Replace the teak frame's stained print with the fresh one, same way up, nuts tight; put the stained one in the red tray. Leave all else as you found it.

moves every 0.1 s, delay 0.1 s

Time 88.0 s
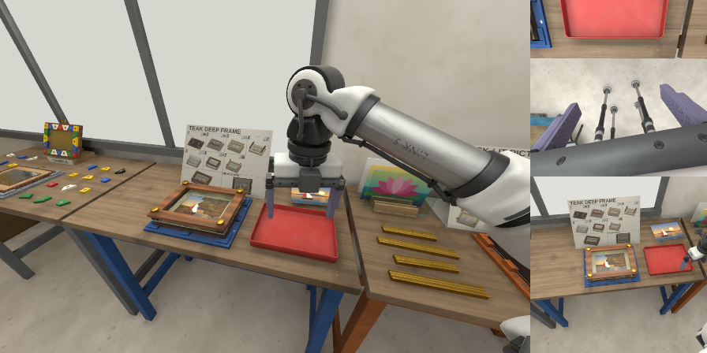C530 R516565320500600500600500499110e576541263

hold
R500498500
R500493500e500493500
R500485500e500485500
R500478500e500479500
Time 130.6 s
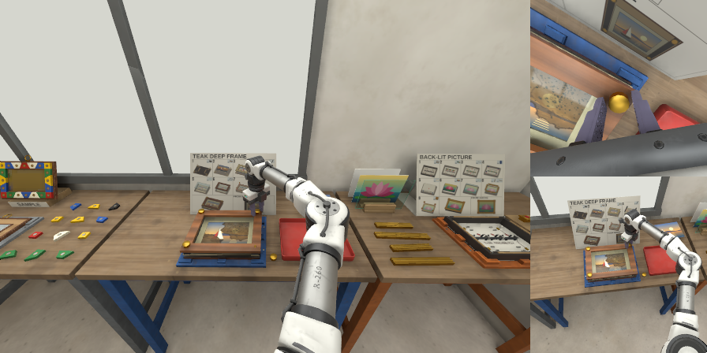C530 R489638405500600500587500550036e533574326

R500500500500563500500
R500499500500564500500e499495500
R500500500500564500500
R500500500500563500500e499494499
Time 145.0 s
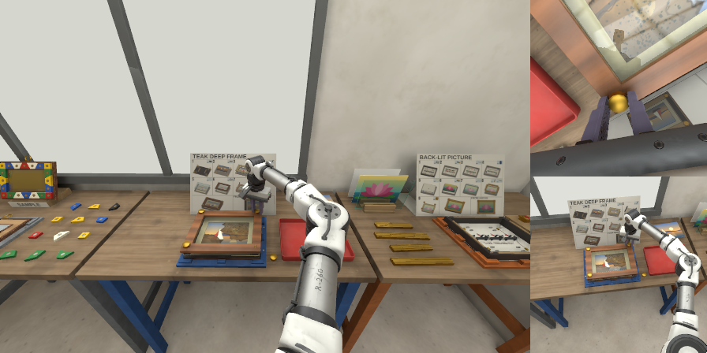C530 R489638405500600500404500527026e534577326

R500500499500442500500
R500497500500462500500
R500495500
R500495500e499494500
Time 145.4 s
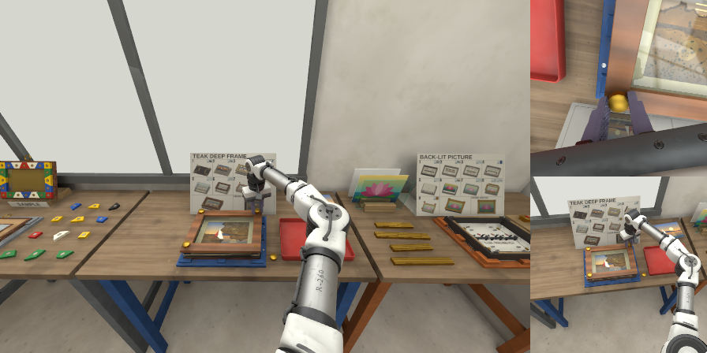C530 R489636405500600500408500462026e534578326

R500498500500500500500
hold
R500500500
R500498500500504500500
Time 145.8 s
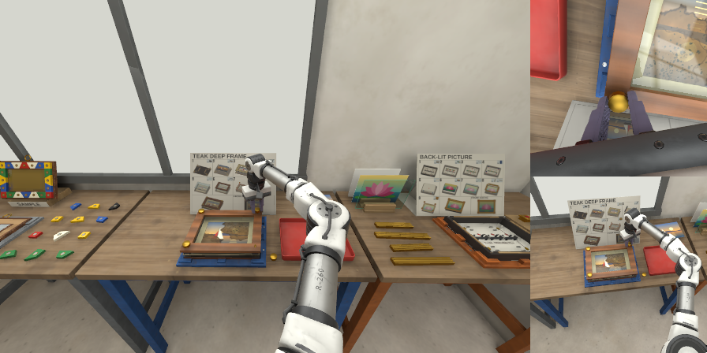C530 R489636405500600500408500461026e534576326

R501489500500524500500
R504480500500545500500e500489500
R513479500500557500500e505487497
R522487500500559500500e511490493
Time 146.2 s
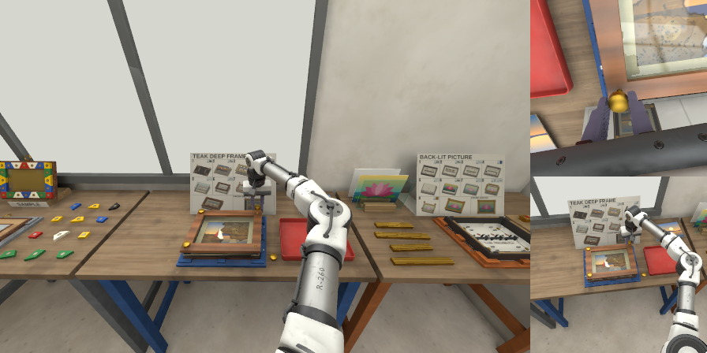C530 R490630405500600500400500502026e534575326

R530496500500560500500e514495493
R531502500499560500500e515499491
R527510500500560500500e512502495
R520518500500560500500e510505495
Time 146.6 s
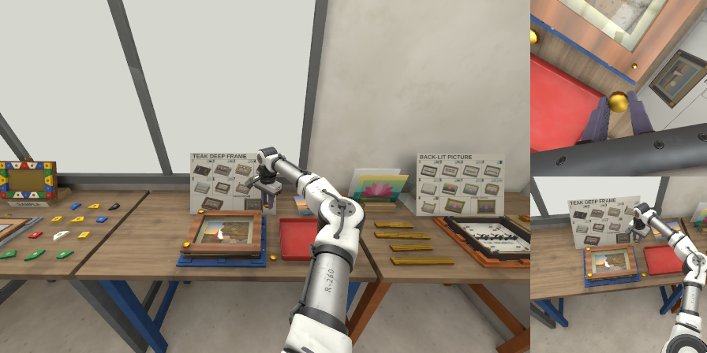C530 R502629405500600500436500577026e539572323

R511527500500560500500e506511498
R505534500500558500500e503513499
R502540499500548500500
R500542500500535500500
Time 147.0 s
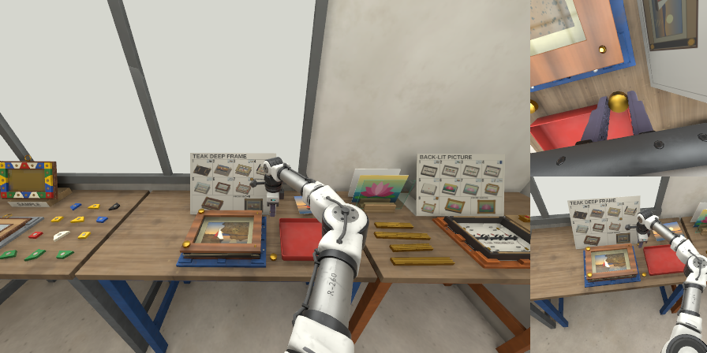C530 R506641405500600500513500599026e542576322

R500535500500519500500
R500524500500507500512
R500511500
hold
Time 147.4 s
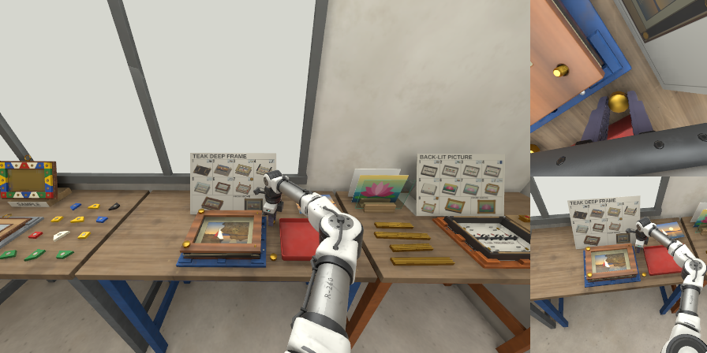C530 R506654405500600500536500593026e541583322

R500500500500499500500
hold
hold
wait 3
R500477500500504500503
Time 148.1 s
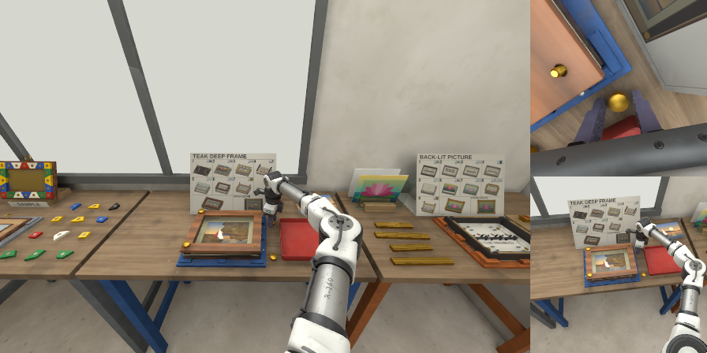C530 R506654405500600500535500594038e541584323

R500455500500511500500e502474498
R498444500501527500500e500465499
R493450499500543500500
R480464500500552500500
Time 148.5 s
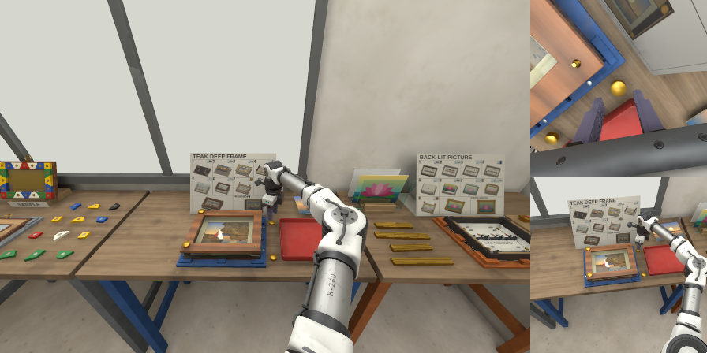C530 R506640405500600500552500586041e542575322

R467478501500554500500e482486507
R454490501500555500500e474490511
R448497501500555500500e469495513
R444502500500554501500e467498513
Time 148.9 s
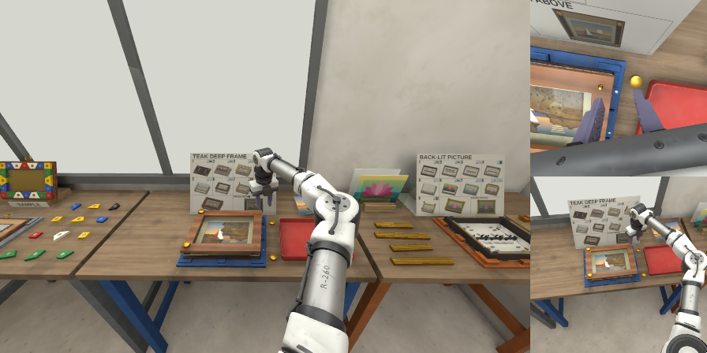C530 R494629405500600500596500527041e535569324

R444503500500554501500e465498512
R443502500500555500500e461499511
R443503500500555500500e458502511
R443503501500554500500e456503508
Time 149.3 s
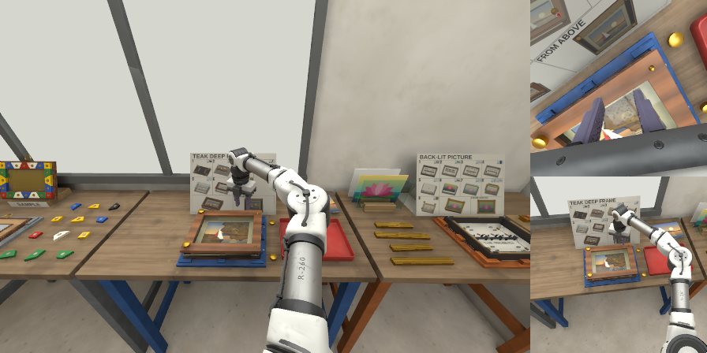C530 R471630405500600500588500452041e520568330

R443503501501554500500e454503506
R443502500501554500500e451502504
R443503500501554500500e447505501
R444503500500554501500e442507499
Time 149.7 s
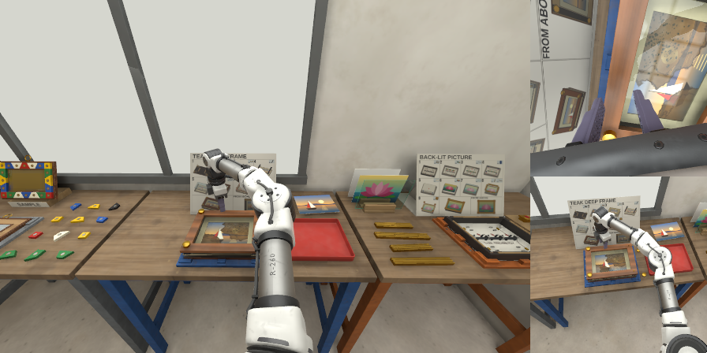C530 R447631405500600500530500405041e501569332

R447503500500551501500
R466501500501533500500
R486501500501513500500
hold
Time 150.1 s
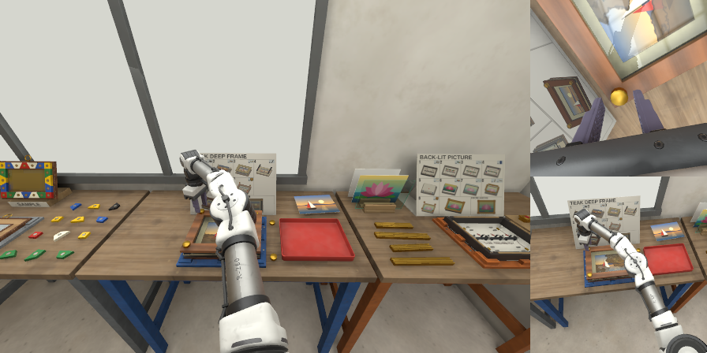C530 R427632405500600499466500406041e479573331

R501500501500500500500
hold
hold
R501506500500497500500
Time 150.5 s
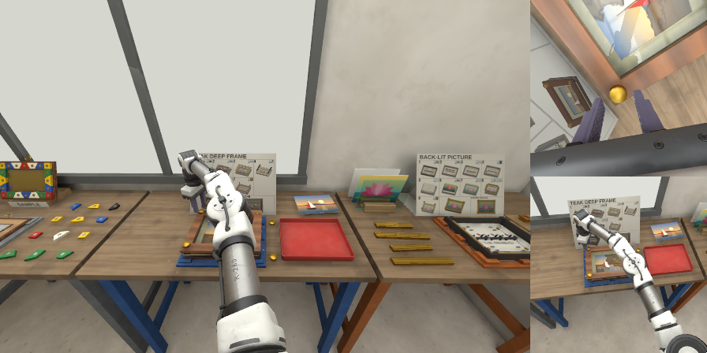C530 R427632405500600500463500407041e478573331

R501511500500495500500
R500515501500493500500
R499514501500493500478
R500509500
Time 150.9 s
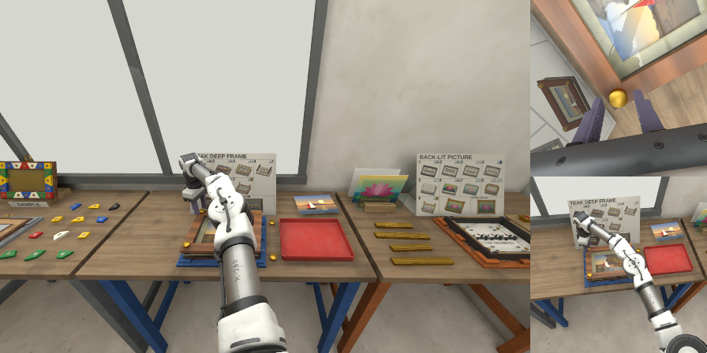C530 R427636405500600500469500405041e478575331

R500503500
hold
hold
hold
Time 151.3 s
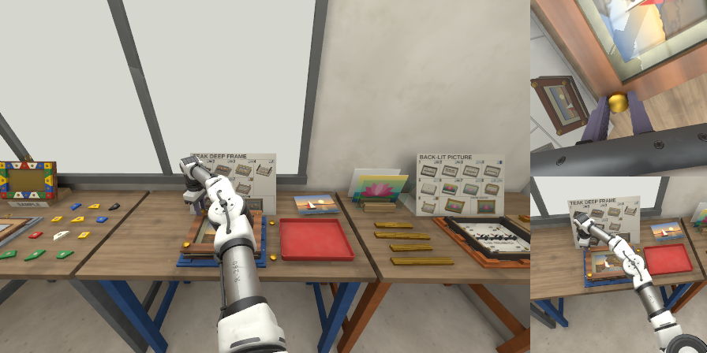C530 R427638405500600500473500404026e478576331

R500500500500496500500
R500500500500476500504
R500500500500455500500
R500500501500443500500e500500499
R500500501500441500500
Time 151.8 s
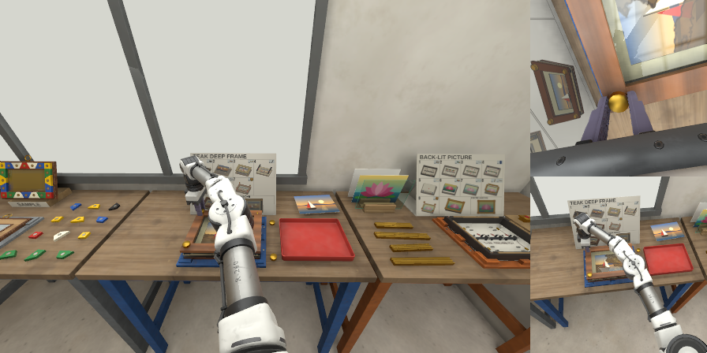C530 R427638405500600500504500400026e478577331

R500500501500440500500
R500500501500440500500
R500500501500440500500e499500500
R500500501500441500500
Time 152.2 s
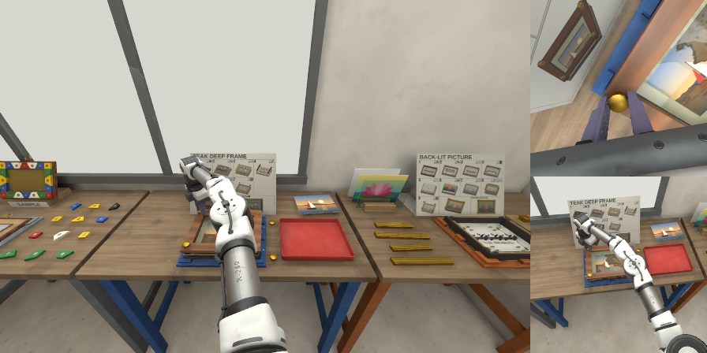C530 R427638405500600500577500437026e479577331

R500500501500441500500
R500500501500441500500
R500500501500440500500e499498499
R499500501500440500500
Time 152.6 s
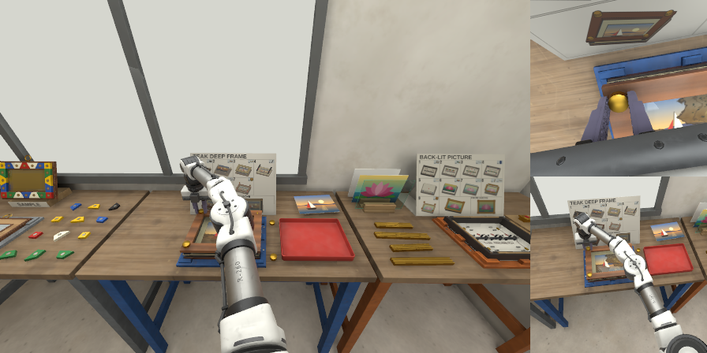C530 R427638405500600500599500515026e479578331

R499500501500440500500
R499500501500441500500
R499500501500441500500
R499500500500440500500e502500499
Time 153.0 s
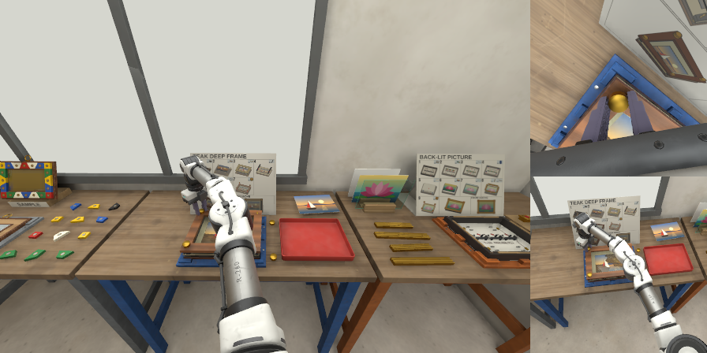C530 R427638405500600500554500584026e478578331

R499500500500440501500
R499500500500440501500
R499500500500440500500e500498499
R499500500500440500500
